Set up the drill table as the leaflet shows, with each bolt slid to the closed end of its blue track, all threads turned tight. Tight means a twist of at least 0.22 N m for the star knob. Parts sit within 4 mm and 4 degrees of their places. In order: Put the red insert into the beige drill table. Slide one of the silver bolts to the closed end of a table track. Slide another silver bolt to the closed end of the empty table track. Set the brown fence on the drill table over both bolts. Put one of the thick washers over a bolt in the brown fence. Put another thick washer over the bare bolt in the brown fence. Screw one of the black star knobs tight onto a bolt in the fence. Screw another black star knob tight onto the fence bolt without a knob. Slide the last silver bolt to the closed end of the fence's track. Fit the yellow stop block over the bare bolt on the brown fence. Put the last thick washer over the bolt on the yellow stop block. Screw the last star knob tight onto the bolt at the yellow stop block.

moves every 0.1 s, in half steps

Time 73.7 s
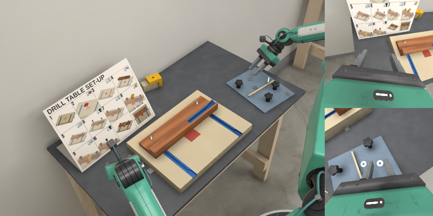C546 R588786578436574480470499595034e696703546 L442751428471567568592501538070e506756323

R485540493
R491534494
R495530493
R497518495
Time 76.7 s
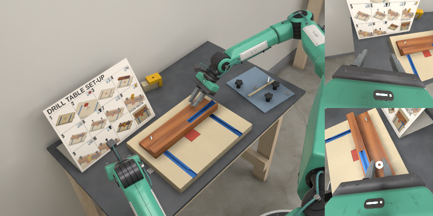C546 R509773515442574466449500586023e630713566 L442751428471567568592501538070e506756323

R404498421502492502500
R406496421502492502500
R404500419500492500500
R404500421500492500500e379510460
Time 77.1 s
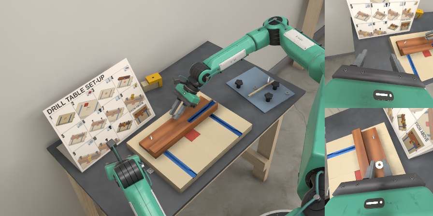C546 R488774498445574462444500583023e604716561 L442751428471567568592501538070e506756323

R407504424500492502500e384510452
R413506429500494502500
R432512444500496502500
R455514464502496502500
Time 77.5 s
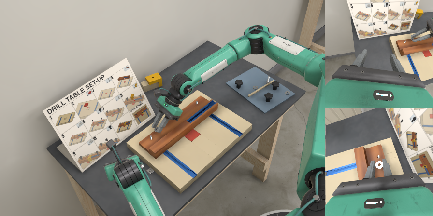C546 R471776484446574460440500580023e583718551 L442751428471567568592501538070e506756323

R480510485
R497502495500500500500
R504498501
hold
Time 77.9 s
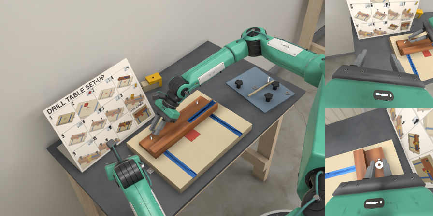C546 R470777483446574460440500580023e580719549 L442751428471567568592501538070e506756322

hold
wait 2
R504498503
hold
hold
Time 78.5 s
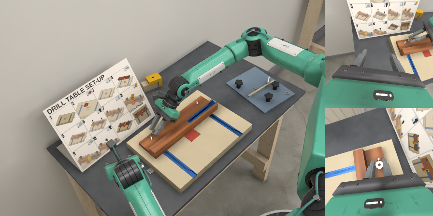C546 R470777484446574460440500580023e580719549 L442751428471567568592501538070e506756322

hold
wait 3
R489496490
R479498480
R481502481
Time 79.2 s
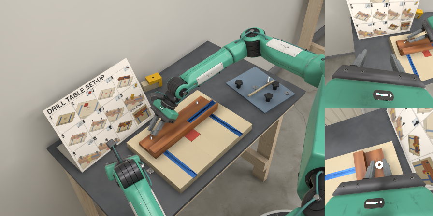C546 R467777482446574460440500580023e578719547 L442751428471567568592501538070e506756322

R488504488
R497502495
hold
hold
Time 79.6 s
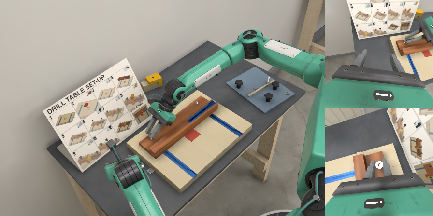C546 R466778480446574460440500580023e576720546 L442751428471567568592501538070e506756322

hold
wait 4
R500498500
R500500500
R500504498
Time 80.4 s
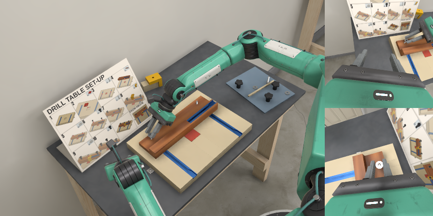C546 R465778480446574460440500580023e576720546 L442751428471567568592501538070e506756322

R502508498
R502508498
R502508500
R502508500
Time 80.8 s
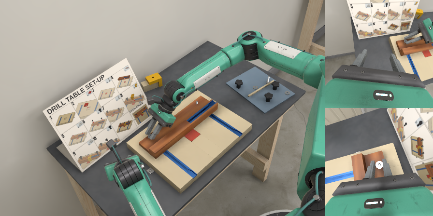C546 R465780480446574460440500580023e576721545 L442751428471567568592501538070e506756322

R504508501
R504508499
R502506498
hold
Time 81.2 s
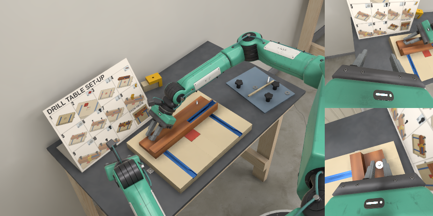C546 R465782480446574460440500580023e576722545 L442751428471567568592501538070e506756322

R502498500
hold
hold
R502498500500500500510
hold
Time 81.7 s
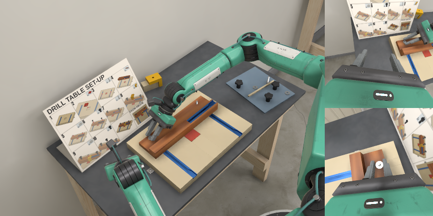C546 R465782480446574460440500580032e576722545 L442751428471567568592501538070e506756322

hold
hold
R506486501
R513466504
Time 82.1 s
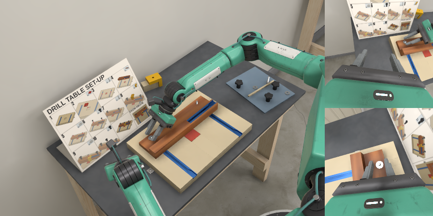C546 R466780481446574460440500580033e576722545 L442751428471567568592501538070e506756322

R529458509500502500500
R546464516500504500500
R559474524500506500513e545476532
R568480528500506500500
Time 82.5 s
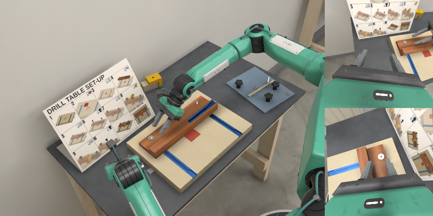C546 R476774485445574462443500582046e584717551 L442751428471567568592501538070e506756322

R584484532500508500500
R601488539500508500500
R612490545500510500500
R616492546500510500500
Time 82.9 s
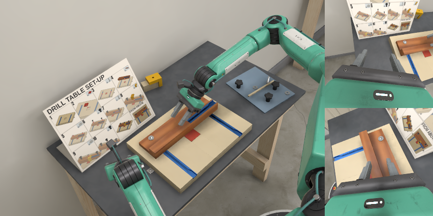C546 R497771494442574466449499586046e603714561 L442751428471567568592501538070e506756322

R616494546500510500500
R616496546500510500500
R616498546498510498500e627484515
R616500546498510498500e629482505
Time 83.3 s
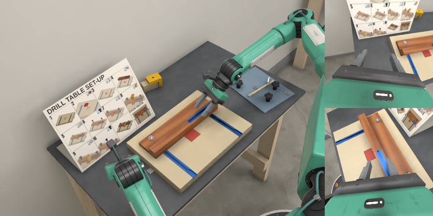C546 R522771504440574470455500590046e630712566 L442751428471567568592501538070e506756323

R614500545500510500500e629486493
R614500545500510500500
R616500546500510500500
R616500546500510498500
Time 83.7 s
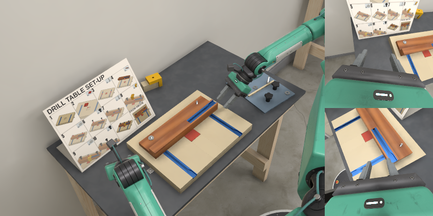C546 R546771515437574475463499593046e661708563 L442751428471567568592501538070e506756323

R614498545500510498500
R614498545500510500500e634474437
R612498543500510500500e628474426
R614500543500510500500e622472415
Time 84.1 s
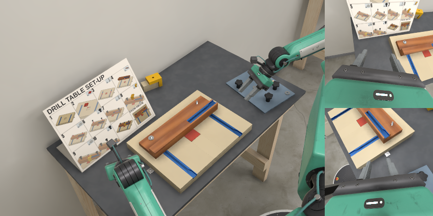C546 R570771525436574480470499595046e690702549 L442751428471567568592501538070e506756323

R616500546500510500500e609468407
R616500546500510500500e600474399
R616500546500510500500e591484393
R612502545500510500500e579500393
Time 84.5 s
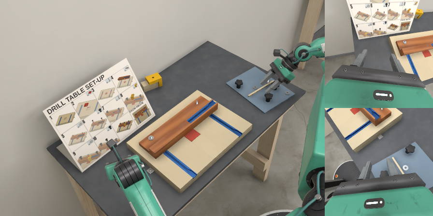C546 R595771536434574485478499597046e714697527 L442751428471567568592501538070e506756323

R614504545500510500500e569510392
R614506545500510500500e558520394
R612512545500508498500e543518410
R609522542500508498500
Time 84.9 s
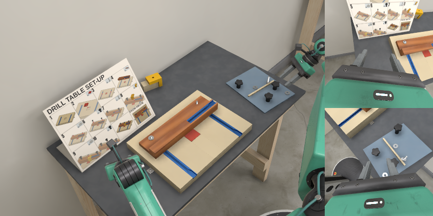C546 R619774546433574490485500599046e727700505 L443751428471567568592501538070e506756323

R587530535500508500500e515500456
R555538521e501486492
R525532510500502498500e496482512
R508518501e496488512
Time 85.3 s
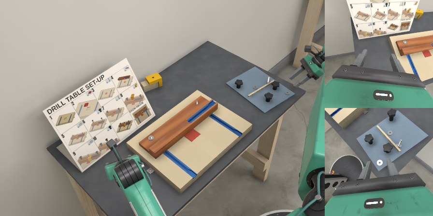C546 R629781550433574492488500599046e729699500 L442751428471567568592501538070e506756323

hold
hold
hold
hold
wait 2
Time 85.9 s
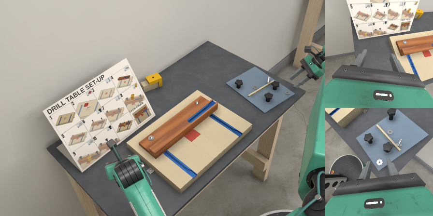C546 R629781550433574492488500599046e729699500 L442751428471567568592501538070e506756323

hold
hold
R500498498
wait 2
R491520494500500500488
R479540492500498500500
R477546494
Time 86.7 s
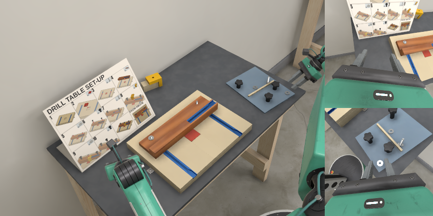C546 R627785549433574491487500599034e728700504 L442751428471567568592501538070e506756323

R485542495502498500500
R491536494
R493530495
R496516497
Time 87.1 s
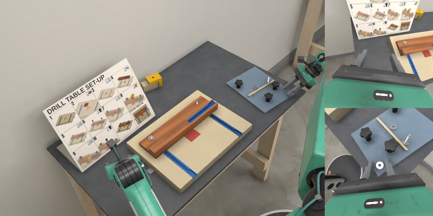C546 R624794549433574491486500599034e726704509 L442751428471567568592501538070e506756323

hold
R502500498500500500466
hold
hold
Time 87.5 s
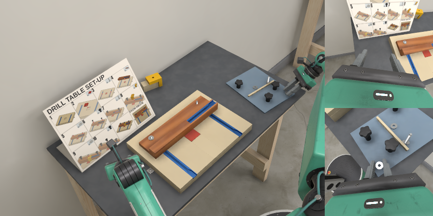C546 R624794549433574491486500599023e725704509 L442751428471567568592501538070e506756323

hold
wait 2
R500470500
R494440499e504470488
R469418493500494500500e497462504
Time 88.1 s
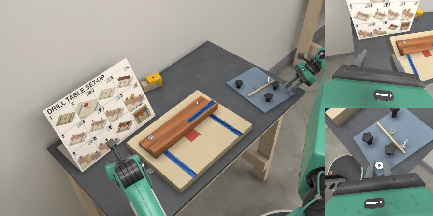C546 R623786549434574491486500599023e726701508 L442751428471567568592501538070e506756323

R439412488500490500500e485466528
R412430483500488500500
R390454480500486500500
R380476480500482502500
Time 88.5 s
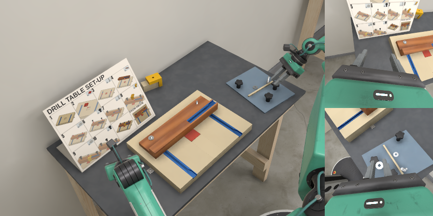C546 R602774545435575484476500597023e719694520 L442751428471567568592501538070e506756323

R380488480500482502500e421512609
R380492480500484502500e412520605
R378496478502484500500e402526601
R378498478502482500500
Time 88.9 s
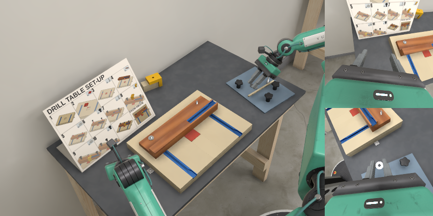C546 R576773541438574476464500593023e700698542 L442751428471567568592501538070e506756323

R380498478500482500500
R380496478500484500500
R378498478500484502500
R380498480502484502500
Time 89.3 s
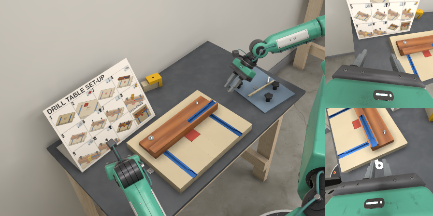C546 R550773536441574467452500588023e675705558 L442751428471567568592501538070e506756323

R380498480502484500500
R384502479500484500500
R390506480500484500500e376526524
R415514484502488500500e400518514
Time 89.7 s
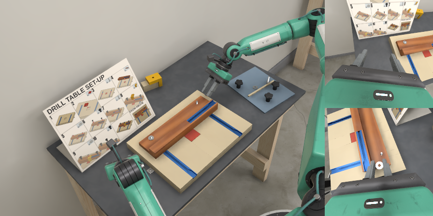C546 R525774532446574461442501581023e648712565 L442751428471567568592501538070e506756323

R447518491502492502500e436514506
R479514494e467506503
Re490504500
hold
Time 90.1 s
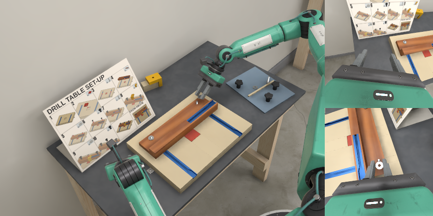C546 R520777531446574460440500580023e640714566 L442751428471567568592501538070e506756323

hold
hold
hold
hold
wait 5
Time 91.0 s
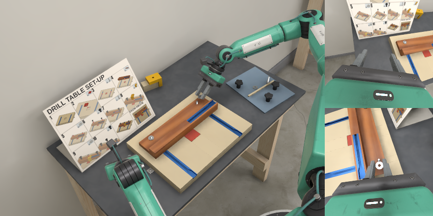C546 R521777531446574460440500580023e640714566 L442751428471567568592501538070e506756323

R489498490
R477500480
R477504480
R486508486
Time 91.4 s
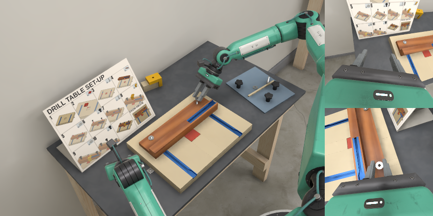C546 R517777529446574460440500580023e636715566 L442751428471567568592501538070e506756323

hold
R501500496
hold
hold
hold
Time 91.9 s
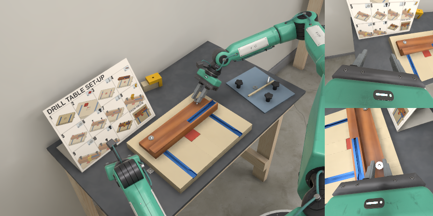C546 R516778528446574460440500580023e635715566 L442751428471567568592501538070e506756323

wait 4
R501500496
R501504496
R503506496
R502508498
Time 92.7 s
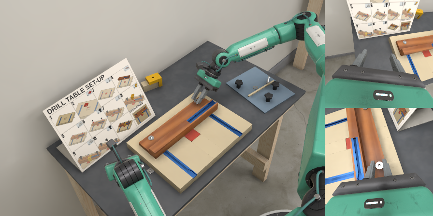C546 R516779528446574460440500580023e635715566 L442751428471567568592501538070e506756323

R502508498
R500508498
R500508498
R502508498
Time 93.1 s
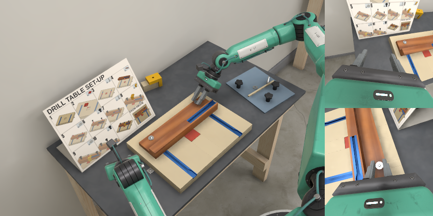C546 R516782528446574460440500580023e634716566 L442751428471567568592501538070e506756323

R502504500
R502500500
hold
hold
R500498498500500500510
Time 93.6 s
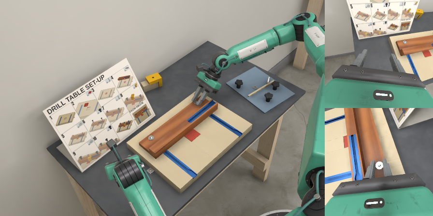C546 R516783528446574460440500580023e634716566 L442751428471567568592501538070e506756323

hold
hold
R502498498
R506486499502498500500
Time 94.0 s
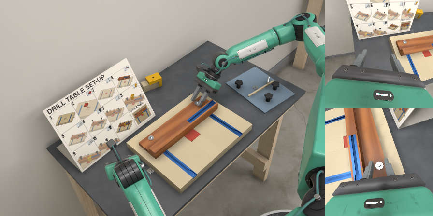C546 R516783528446574460440500580033e634716566 L442751428471567568592501538070e506756323

R510464504504494501500
R524452512509484497523
R549458524517470495500
R573474538528456492500
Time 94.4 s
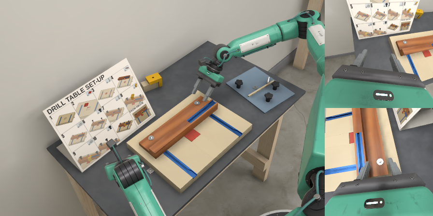C546 R522775531452578459431495572056e639713566 L442751428471567568592501538070e506756323

R591488552534442489500
R600496559538436488500
R601500561540434488500
R603502564540432488500
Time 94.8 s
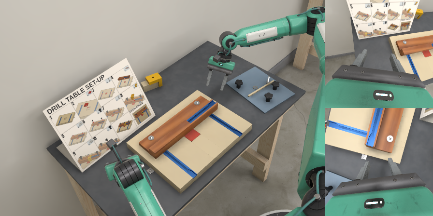C546 R542774544475591466406487532056e647710565 L442751428471567568592501538070e506756323

R603502566541432487500
R600504567541434487500
R598508567540434488500
R584516557534444489500
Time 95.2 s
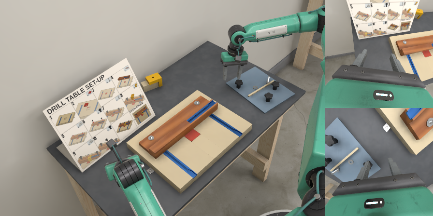C546 R562775558495599488402492481056e658708564 L442751428471567568592501538070e506756323

R561524538526460492500
R531524519515478496500
R511512506
hold
